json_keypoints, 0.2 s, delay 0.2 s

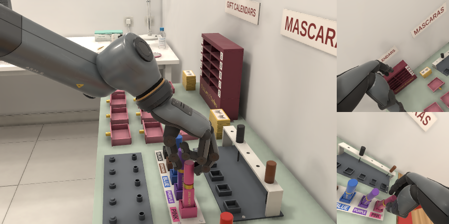R 544 -387 113, -2 -1 -100, 98 -22 -2, 21, tips 17 28 123, 25 65 124, 6 66 125, -13 40 66. L 543 113 391, 0 0 -100, -100 0 0, 96, tips 17 13 122, 29 -106 123, 6 -107 125, -18 -107 121. Base. Camera 442 -925 448, 11 91 -39, 99 -12 0
{"right": {"points": [546.8, -386.5, 233.1, 524.6, -382.6, 113.5, 564.2, -391.6, 112.8], "thumb": [16.9, 28.3, 123.4], "index": [25.2, 65.2, 124.5], "middle": [5.6, 65.6, 124.7], "ring": [-13.1, 39.9, 66.0]}, "left": {"points": [543.0, 113.3, 510.7, 485.0, 113.2, 390.7, 601.0, 113.2, 390.7], "thumb": [16.9, 12.7, 122.0], "index": [29.1, -106.0, 123.5], "middle": [5.6, -106.9, 124.6], "ring": [-18.0, -107.0, 121.0]}, "base": [0.0, 0.0, 0.000]}

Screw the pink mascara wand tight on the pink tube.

{"right": {"points": [545.4, -389.2, 233.9, 524.3, -394.0, 114.1, 563.5, -382.8, 113.7], "thumb": [17.1, 28.4, 123.4], "index": [25.0, 65.3, 124.4], "middle": [5.6, 65.7, 124.6], "ring": [-13.1, 39.9, 66.6]}, "left": {"points": [543.2, 113.5, 510.4, 485.2, 113.4, 390.4, 601.2, 113.4, 390.4]}, "base": [-0.2, 0.0, 0.000]}
